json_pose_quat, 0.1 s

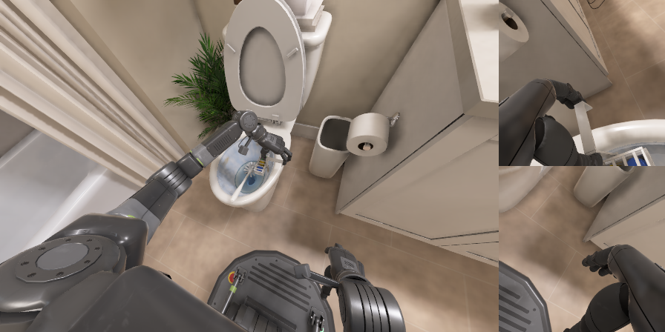R 257 -99 539, -33 0 -95, 95 0 -33, 96, tips 15 -12 123, 21 106 124, 4 106 125, -13 107 122, -28 104 102. L 568 173 509, -3 2 -100, -17 98 2, 71, tips 15 -9 124, 24 -89 125, 4 -100 126, -10 -43 56, -22 -42 51. Base. Head 26 43. Camera 233 37 1117, 39 32 -87, 41 -90 -15
{"right": {"position": [0.257, -0.099, 0.539], "rotation": [0.115, -0.698, -0.697, 0.118], "gripper": 0.096, "thumb": [0.015, -0.012, 0.123], "index": [0.021, 0.106, 0.124], "middle": [0.004, 0.106, 0.125], "ring": [-0.013, 0.107, 0.122], "little": [-0.028, 0.104, 0.102]}, "left": {"position": [0.568, 0.173, 0.509], "rotation": [0.012, 0.088, -0.996, -0.011], "gripper": 0.071, "thumb": [0.015, -0.009, 0.124], "index": [0.024, -0.089, 0.125], "middle": [0.004, -0.100, 0.126], "ring": [-0.010, -0.043, 0.056], "little": [-0.022, -0.042, 0.051]}, "base": [0.000, 0.000, 0.000], "head": [0.450, 0.749]}

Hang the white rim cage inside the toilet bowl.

{"left": {"position": [0.567, 0.173, 0.504], "rotation": [0.010, 0.083, -0.996, -0.012], "gripper": 0.055, "thumb": [0.017, -0.023, 0.123], "index": [0.023, -0.076, 0.125], "ring": [-0.011, -0.043, 0.056], "little": [-0.021, -0.042, 0.051]}}
